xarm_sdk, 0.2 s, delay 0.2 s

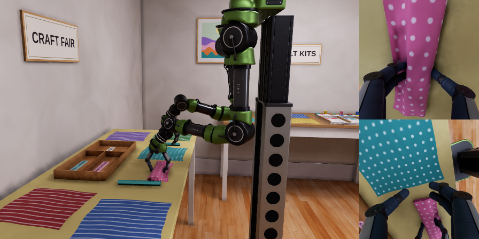R 401 -160 901, 0 1 -100, -97 26 0, 40, tips 0 -29 146, 12 28 147, -12 28 147. L 431 56 819, 0 0 -100, 100 -3 0, 47, tips 0 33 146, 12 -32 147, -12 -31 147. Base. Camera 232 1443 1326, 7 -98 -18, -100 -7 1
right.set_servo_cartesian([400.7, -160.1, 901.1, 179.9, 0.5, -104.9])
right.set_gripper_position(269)
right.move_thumb(0.0, -29.2, 145.8)
right.move_index(11.5, 27.7, 146.6)
right.move_middle(-11.5, 28.0, 146.7)
left.set_servo_cartesian([430.8, 56.3, 819.2, 179.9, 0.1, 88.1])
left.set_gripper_position(317)
left.move_thumb(0.0, 32.7, 145.8)
left.move_index(11.5, -31.5, 146.7)
left.move_middle(-11.5, -31.3, 146.6)
base.move(0.0, 0.0, 0.0)

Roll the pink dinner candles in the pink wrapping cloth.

right.set_servo_cartesian([400.7, -160.1, 901.2, 179.9, 0.5, -104.9])
right.set_gripper_position(271)
right.move_index(11.5, 27.9, 146.6)
right.move_middle(-11.5, 28.1, 146.6)
left.set_servo_cartesian([430.7, 56.3, 819.2, 179.9, 0.1, 88.1])
left.set_gripper_position(202)
left.move_thumb(0.0, 28.7, 146.0)
left.move_index(11.5, -25.0, 146.9)
left.move_middle(-11.5, -24.9, 146.9)
